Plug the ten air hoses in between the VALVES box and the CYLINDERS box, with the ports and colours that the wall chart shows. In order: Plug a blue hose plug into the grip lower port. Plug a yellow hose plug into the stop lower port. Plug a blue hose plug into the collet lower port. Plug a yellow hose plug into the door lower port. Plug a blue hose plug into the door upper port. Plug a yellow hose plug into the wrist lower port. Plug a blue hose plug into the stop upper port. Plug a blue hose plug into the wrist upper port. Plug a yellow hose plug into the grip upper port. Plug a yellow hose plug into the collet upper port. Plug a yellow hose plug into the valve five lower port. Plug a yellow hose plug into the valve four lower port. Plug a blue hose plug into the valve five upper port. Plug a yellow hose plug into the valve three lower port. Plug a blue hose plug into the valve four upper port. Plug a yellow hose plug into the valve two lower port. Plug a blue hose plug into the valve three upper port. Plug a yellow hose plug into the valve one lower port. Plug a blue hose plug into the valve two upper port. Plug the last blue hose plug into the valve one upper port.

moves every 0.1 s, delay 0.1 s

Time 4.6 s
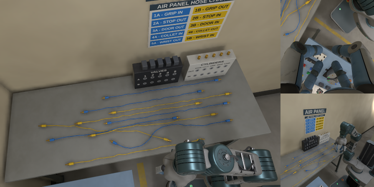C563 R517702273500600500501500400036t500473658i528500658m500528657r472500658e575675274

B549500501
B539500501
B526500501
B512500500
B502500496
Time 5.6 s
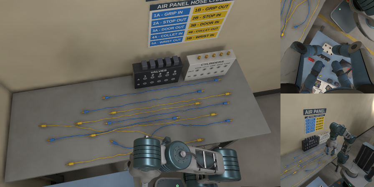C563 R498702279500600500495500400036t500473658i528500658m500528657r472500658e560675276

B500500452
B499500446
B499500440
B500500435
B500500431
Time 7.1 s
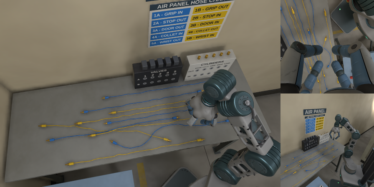C563 R557702328500600500424500435036t500473658i528500658m500528657r472500658e598675281

B500500432
B500500437
B500500443
R499500500 B500500450
B500500456
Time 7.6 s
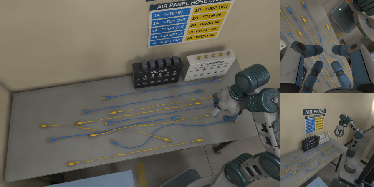C563 R581702332500600500411500455036t500473658i528500658m500528657r472500658e608675277

B500500463
B500500470
B500500478
B500500486
R499500500 B500500494
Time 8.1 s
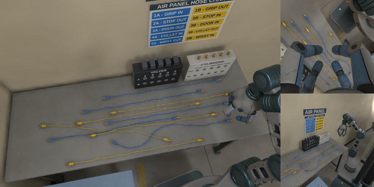C563 R592702332500600500406500466036t500473658i528500658m500528657r472500658e613675274

hold
hold
hold
hold
R500502500
R500507500e500507500
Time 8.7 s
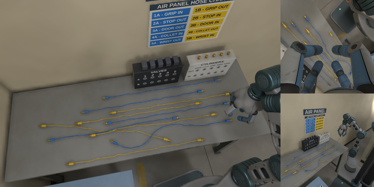C563 R592702332500600500406500467036t500473658i528500658m500528657r472500658e613675274

R500513500e500514501
R500518500e500520501
R500522500e500521499
R500527500e501521497
R500525500e503521498
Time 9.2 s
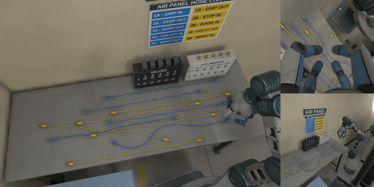C563 R592713332500600500406500467036t500473658i528500658m500528657r472500658e613685274

R500523500e503521499
R500520500e501521501
R500520500e500521500
R500520500e500521500
R500520500e500521500
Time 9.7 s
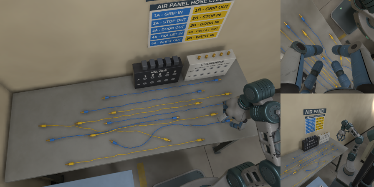C563 R592724332500600500406500467036t500473658i528500658m500528657r472500658e614696274

R500520500e500521500
R500521500e500521500
R500521500e500521500
R500520500e500521500
R500521500e500521500
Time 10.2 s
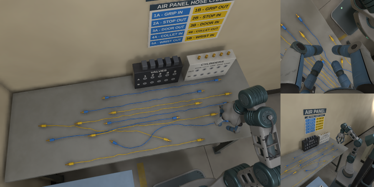C563 R592736332500600500406500467036t500473658i528500658m500528657r472500658e614707274

R500521500e500521500
R500521500e500521500
R500520500e500521501
R500518500e499521501
R500515500e498521503
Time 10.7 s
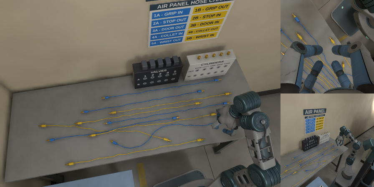C563 R593746332500600500406500467036t500473658i528500658m500528657r472500658e614718274

R500510500e498515503
R500504500
hold
hold
hold
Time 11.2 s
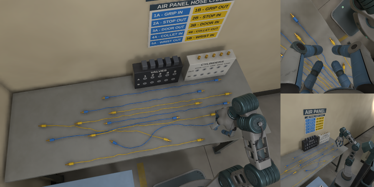C563 R593749332500600500406500467036t500473658i528500658m500528657r472500658e613722275

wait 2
R500500501500501500500
R500501503500502500500
R499501506501504500500
R499501508501506500500
R499501511502508499500
